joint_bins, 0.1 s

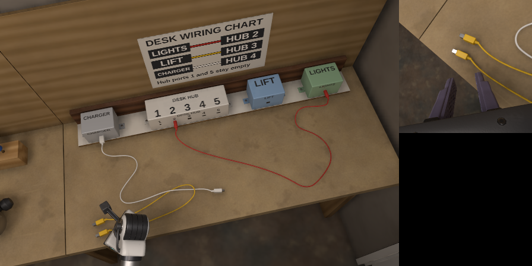R joints -99 68 89 127 136 98 -60, 614 302 91, 27 41 -87, 66 -74 -14, 31. Torso joints 645. Base. Camera 299 71 1180, 44 -11 -89, -35 -93 -6

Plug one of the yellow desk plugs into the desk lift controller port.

135 136 133 123 128 130 108 71 128 128 128 128
